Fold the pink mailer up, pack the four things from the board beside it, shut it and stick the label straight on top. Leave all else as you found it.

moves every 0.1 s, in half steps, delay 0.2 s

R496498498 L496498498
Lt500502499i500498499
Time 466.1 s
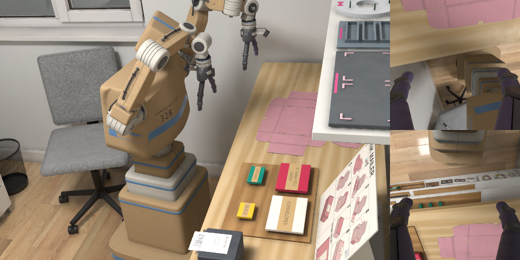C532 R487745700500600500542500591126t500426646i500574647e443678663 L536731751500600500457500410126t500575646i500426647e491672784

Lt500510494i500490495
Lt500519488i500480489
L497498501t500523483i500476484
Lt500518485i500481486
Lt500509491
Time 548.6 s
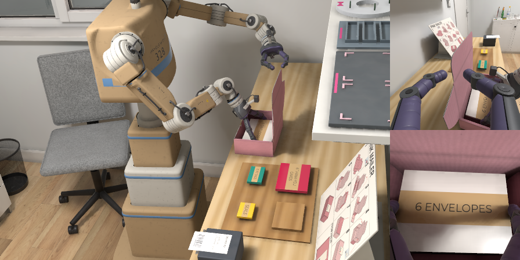C532 R537777680556581481469499405126t500411636i500586638e460730640 L559722708507521402400508494024t500521646i500480647e505699808

R496522498
R498512499
hold
hold
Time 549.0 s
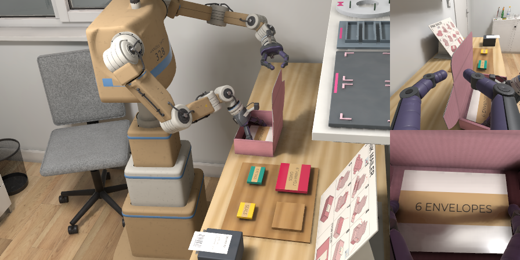C532 R537785680556581482469500405126t500411637i500587638e457732642 L558722708507521402400508494024t500521646i500480647e505699808

hold
R498498499
hold
hold
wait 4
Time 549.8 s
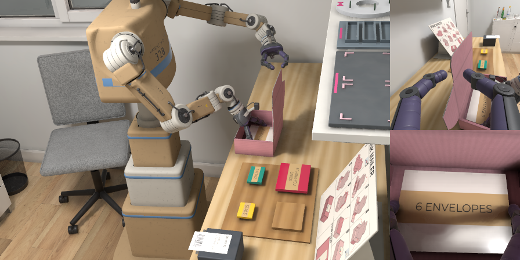C532 R537785680556581482469500405126t500411637i500587638e457732643 L558722708507520402400508494024t500521646i500480647e505699808

hold
R496498498500500500500t500512506i500481508
Rt500503502i500495503
Rt500499499i500501499
Rt500497497i500503497
R498496499t500495496i500506496
Rt500494495i500508495
Rt500496497
Ri500503498
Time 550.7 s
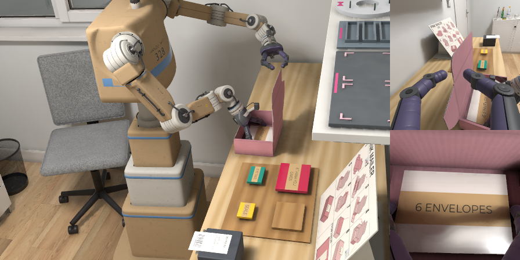C532 R537785680556581482469500405126t500408634i500590636e457732643 L559722708507520402400508494024t500521646i500480647e505699808

R496490498
R497466496
R497436496
R499398497
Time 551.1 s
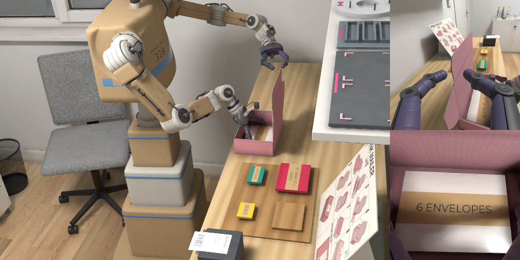C532 R536784680555581482469500405126t500404631i500595633e458732642 L559722708507520402400508494024t500521646i500480647e505699808

R495384487
R484410446
R472450402500502500500
R467482375
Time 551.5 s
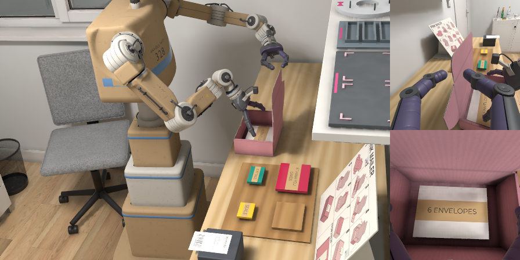C532 R536765678556581482469500405126t500404631i500595633e462728638 L559722708507520402400508494024t500521646i500480647e505699808

R469498367
R473504372
R472504373
R472504373498500499500
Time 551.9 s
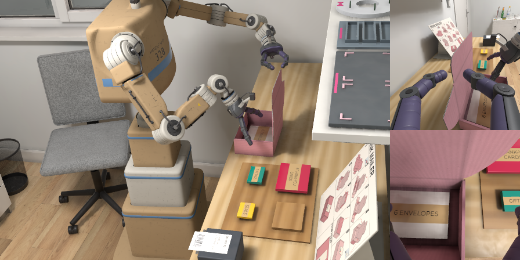C532 R531761657556581483469501405126t500404631i500595633e451731623 L558722708507521402400508494024t500521646i500480647e505699808

R473508372
R477514373
R491522385
R541524415498500499500
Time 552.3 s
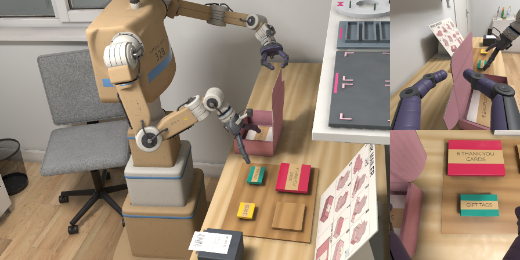C532 R526763627556581483470501405126t500404631i500595633e433739628 L558722708507521402400508494024t500521646i500480647e505699808

R591522446498498499500e591476513
R622514468e607462476
R621512479498496499500
R612514485
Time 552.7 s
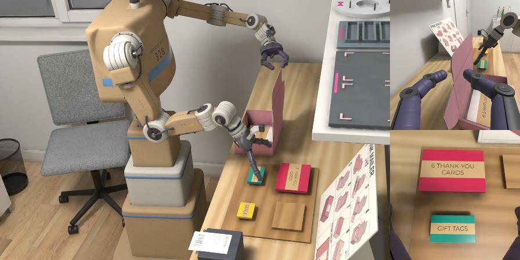C532 R537768611556581483471501404126t500404631i500595633e441740644 L559722708507521402400508494024t500521646i500480647e505699808

R591522491499496497500
R551534496
R519538502
R502526505
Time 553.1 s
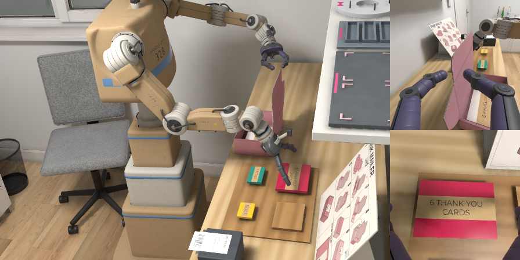C532 R558773607556581484473500404126t500404631i500595633e459730640 L559722708507521402400508494024t500521646i500480647e505699808

hold
hold
hold
hold
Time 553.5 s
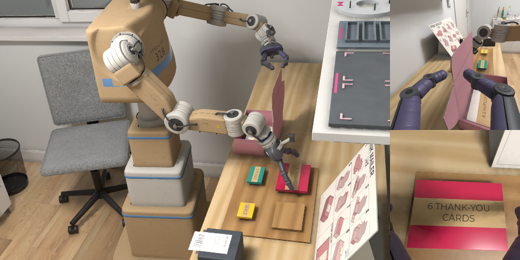C532 R559778608557581484473500404126t500404631i500595633e461729640 L558722708507521402400508494024t500521646i500480647e505699808

hold
R499496502
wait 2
R496496500
R487494496
R478492490500502500500
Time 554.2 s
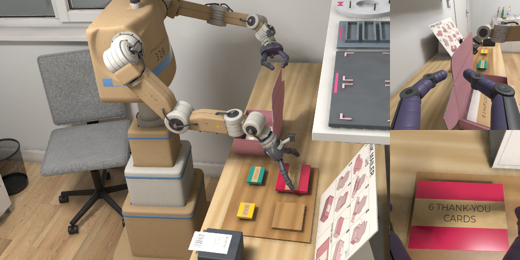C532 R559777608557581484473500404126t500404631i500595633e461729640 L559722708507521402400508494024t500521646i500480647e505699808

R482494491
R491496496
hold
hold
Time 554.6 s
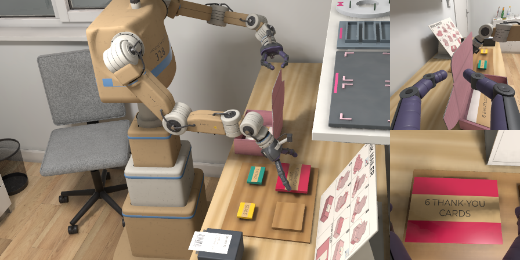C532 R557777607557581484472500404126t500404631i500595633e459730640 L558722708507521402400508494024t500521646i500480647e505699808

R497512501t500505504i500495503
R497526501
R497524501500498500500t500505504i500495504
R497514501t500504503i500496503
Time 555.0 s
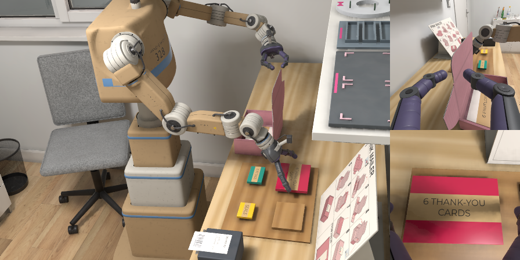C532 R556779607557581484472500404126t500406633i500593634e459730640 L558722708507521402400508494024t500521646i500480647e505699808

Rt500504503i500494504
Rt500504503i500493504
Rt500503503i500494504
Rt500503503i500496503
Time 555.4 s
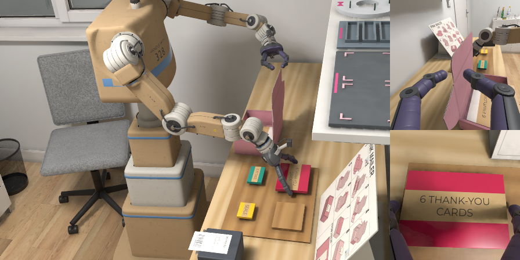C532 R557782607557581484473500404126t500411636i500589638e459730640 L559722708507521402400508494024t500521646i500480647e505699808

Rt500504503i500496503
Rt500506503i500495503
R496498498t500502501i500498501
Rt500507503i500488505
Rt500513506i500477508
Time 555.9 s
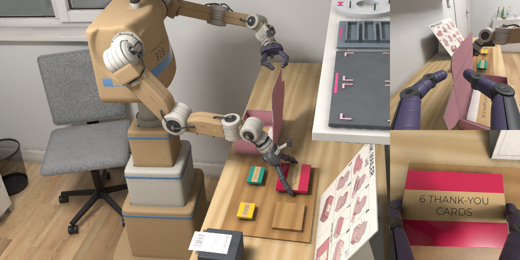C532 R557782607557581484473500404126t500416640i500583642e459730640 L558722708507521402400508494024t500521646i500480647e505699808

Rt500519507i500470509
hold
R497496501
R497484501t500518507
R495468502
R472442507500502500500
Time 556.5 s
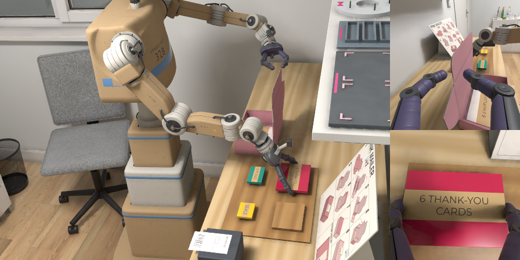C532 R556782607556581484473500404126t500418641i500581642e459730640 L559722708507521402400508494024t500521646i500480647e505699808

R443428512
R410442521500502500500
R387466527500504500500
R377482529
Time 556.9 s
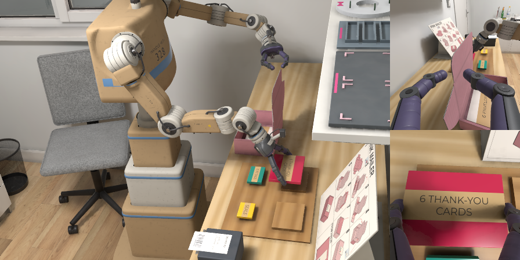C532 R549770608557581483472500404126t500417641i500580642e454733642 L559722708507521402400508494024t500521646i500480647e505699808

R378484532502504501500
R396480550
R424474574500502500500
R472476600e475478359
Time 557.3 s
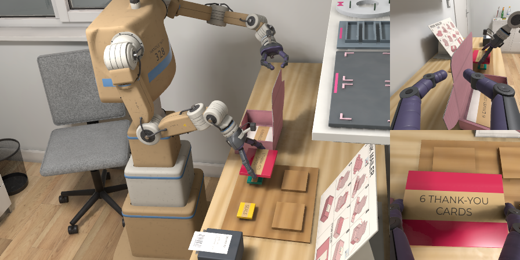C532 R525766615556581482470500405126t500417641i500580642e434742645 L558722708507520402400508494024t500521646i500480647e505699808

R510484616501500503500
R534490623
R538494623
R538496627
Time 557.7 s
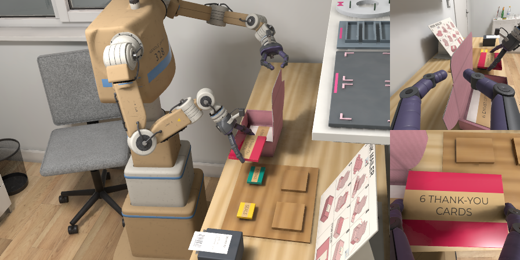C532 R521763635556581481468499405126t500417641i500580642e428737620 L558722707507521402400508494024t500521646i500480647e505699808

R537494625
R539494626
R537496620
R531496602
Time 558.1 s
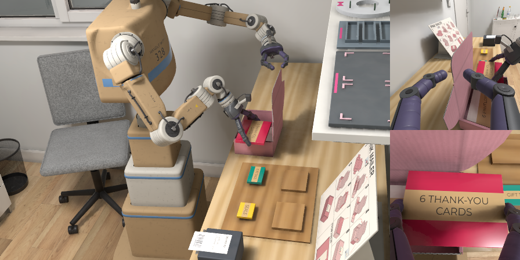C532 R529762660556581481469499405126t500417641i500580642e450731620 L558722708507521402400508494024t500521646i500480647e505699808

R523494580
R512496544
R502496514
hold
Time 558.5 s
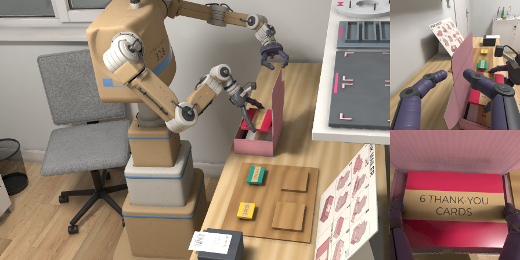C532 R535762680555581481469499405126t500417641i500580642e463727636 L559722708507520402400508494024t500521646i500480647e505699808

hold
hold
R498498499
R499514497
R501542498
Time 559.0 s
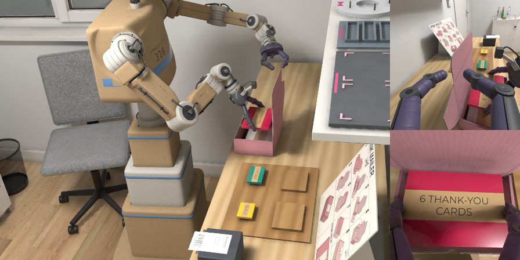C532 R535762680556581482469500405126t500417641i500580642e463727638 L558722708507521402400508494024t500521646i500480647e505699808

R499562497
R498566499
R496556498
R496544498
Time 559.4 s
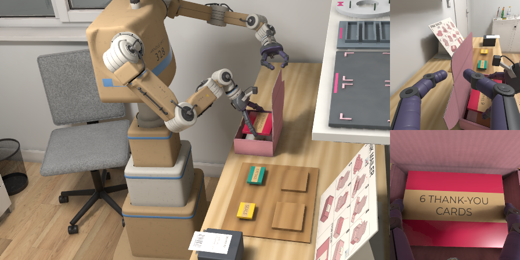C532 R536768680555581482469500405126t500417641i500580642e461729638 L559722708507521402400508494024t500521646i500480647e505699808

R496532500
R497524501
R498514499
R496504498
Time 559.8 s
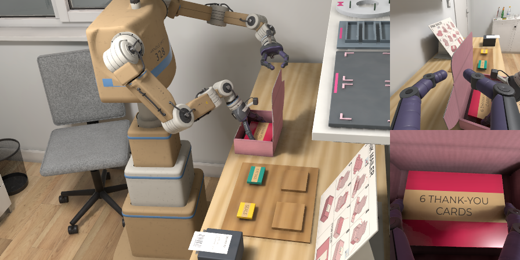C532 R536780680556581482469500405126t500417641i500580642e459731640 L559722708507521402400508494024t500521646i500480647e505699808

hold
hold
hold
Rt500509504i500486506
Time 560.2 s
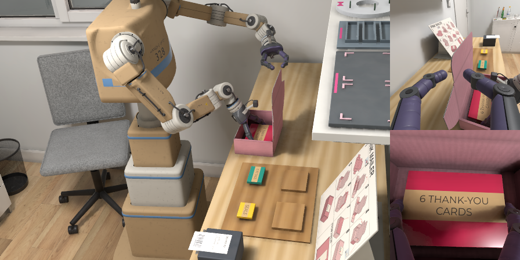C532 R536783680556581482469500405126t500417641i500580642e458731640 L559722708507520402400508494024t500521646i500480647e505699808

Rt500501500i500500501
Rt500498499i500502499
Rt500496497i500503497
R498498499t500495496i500504496
Rt500495497i500506496
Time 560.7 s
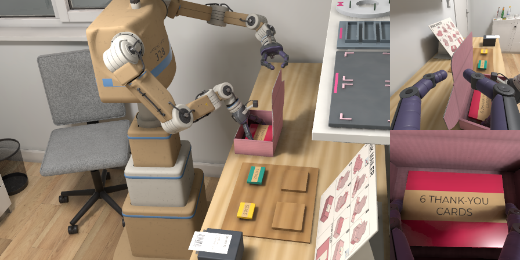C532 R536783680556581482469500405126t500416640i500583641e458731640 L559722708507520402400508494024t500521646i500480647e505699808

Rt500497498i500504497
Rt500499500i500502499
R498484499
R498460499
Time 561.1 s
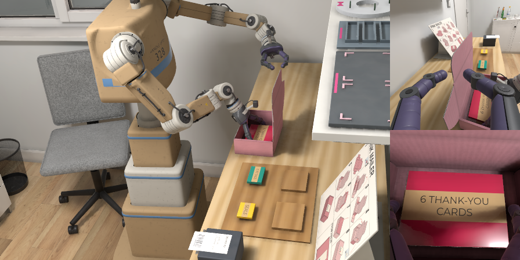C532 R536783680556581482469500405126t500410636i500588637e458731640 L559722708507520402400508494024t500521646i500480647e505699808

R498428499
R498400499
R498406499
R499448497
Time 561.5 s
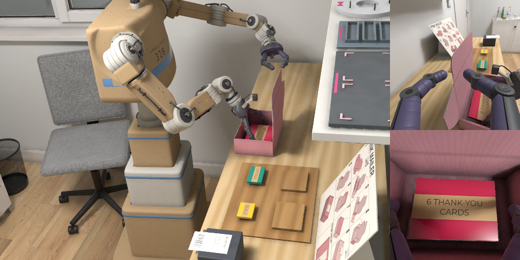C532 R536773680556581482469500405126t500411637i500588637e460730639 L559722708507520402400508494024t500521646i500480647e505699808

hold
hold
hold
hold
R496498498
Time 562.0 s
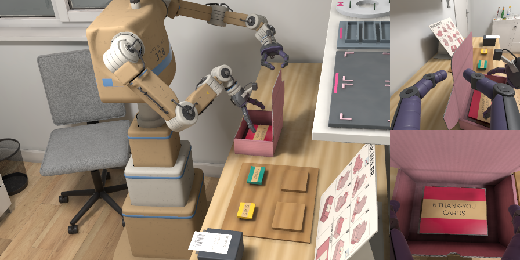C532 R536764680556581482469500405126t500411637i500588637e463727638 L559722708507520402400508494024t500521646i500480647e505699808

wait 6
Re493504501
R491492469t500513509i500488508
R477480418e455520451
R470480379t500514507i500488507e433528436
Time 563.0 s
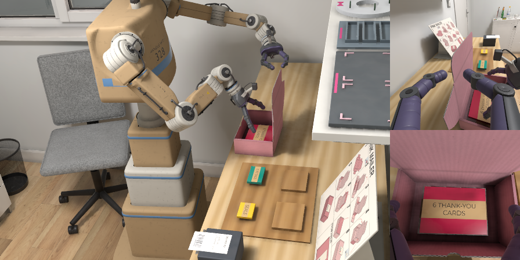C532 R536764680556581482469500405126t500411637i500588637e463728638 L559722708507520402400508494024t500521646i500480647e505699808

R471490362t500512502i500487504e419530443
R474498361i500488502e413530460
R475502363t500504500i500488501e411530486
R471504366498502499500t500501500i500488500e413532514
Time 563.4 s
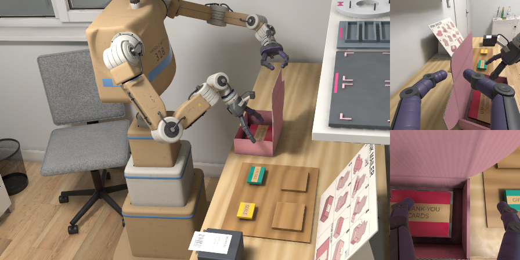C532 R531761655556581483469501405126t500430646i500572646e450733626 L558722708507521402400508494024t500521646i500480647e505699808

R464506367t500504500i500488500
R460508367t500509500i500489500
R458508366t500510500i500495500
R459510365t500509500i500496500
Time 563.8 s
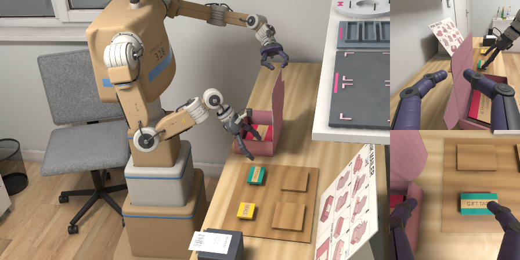C532 R525763627556581483469501405106t500434646i500557647e431740630 L558722708507521402400508494024t500521646i500480647e505699808

R462512362498500499500t500508500
R469514363498498499500t500498500i500494500
R475514363498498499500t500504501i500485500
R478514371498498499500t500502500i500501500
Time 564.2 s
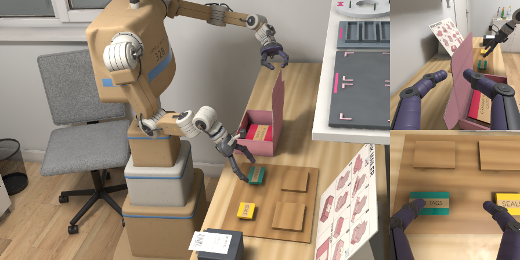C532 R517766599556581483470501405089t500446646i500552647e437741654 L558722708507521402400508494024t500521646i500480647e505699808

R481516384498498499500
R486526415500498500500t500501499i500508500
R494538457e485504453
R498536490
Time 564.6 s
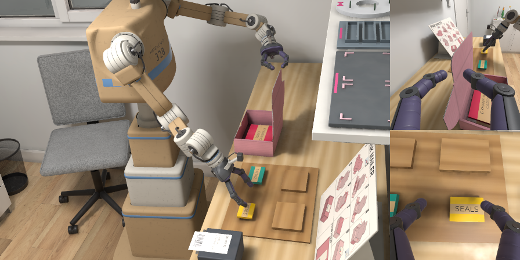C532 R513770573557581484472500404086t500448646i500550647e454734646 L558722707507521402400508494024t500521646i500480647e505699808

R499518502
hold
hold
hold
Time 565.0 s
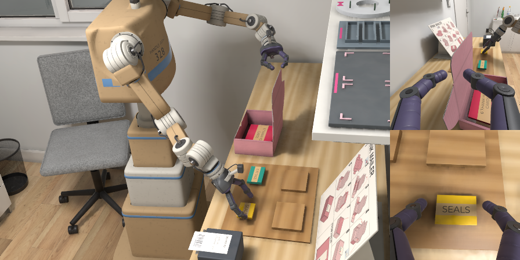C532 R513776570557581484472500404087t500448646i500551647e453734640 L558722708507521402400508494024t500521646i500480647e505699808

hold
hold
R498496504
hold
R499496502
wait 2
